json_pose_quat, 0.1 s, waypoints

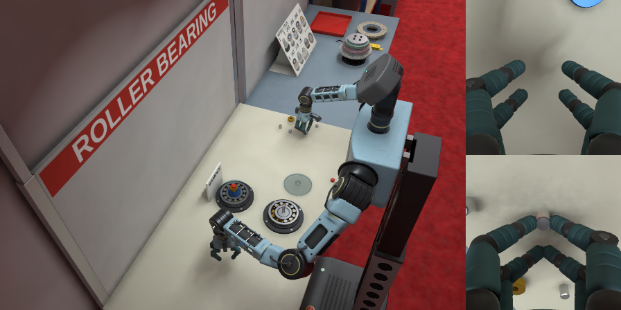R 408 -505 26, 0 0 -100, 27 96 0, 10, tips 19 -13 130, 19 13 130, -19 6 128, -19 -5 128. L 470 330 84, 0 0 -100, -87 -49 0, 37, tips 18 27 131, 19 -27 131, -19 -26 131, -19 26 131. Base. Camera 49 1047 1499, 31 -62 -72, -92 -40 -5
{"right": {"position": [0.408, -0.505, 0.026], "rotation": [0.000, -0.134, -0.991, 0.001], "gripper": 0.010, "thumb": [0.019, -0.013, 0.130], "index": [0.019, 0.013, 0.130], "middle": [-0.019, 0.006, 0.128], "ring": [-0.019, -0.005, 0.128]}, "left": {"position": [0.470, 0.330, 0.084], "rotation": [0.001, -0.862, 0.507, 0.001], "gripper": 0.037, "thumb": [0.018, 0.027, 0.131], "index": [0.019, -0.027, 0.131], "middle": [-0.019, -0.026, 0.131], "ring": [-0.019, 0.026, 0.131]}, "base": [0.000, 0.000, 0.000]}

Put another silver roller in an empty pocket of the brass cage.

{"right": {"position": [0.407, -0.478, 0.068], "rotation": [0.000, -0.141, -0.990, 0.000], "gripper": 0.000, "thumb": [0.019, 0.001, 0.124], "index": [0.019, -0.008, 0.120], "middle": [-0.019, -0.007, 0.120], "ring": [-0.019, 0.007, 0.120]}, "left": {"position": [0.470, 0.330, 0.083], "rotation": [0.000, -0.862, 0.506, -0.002]}}
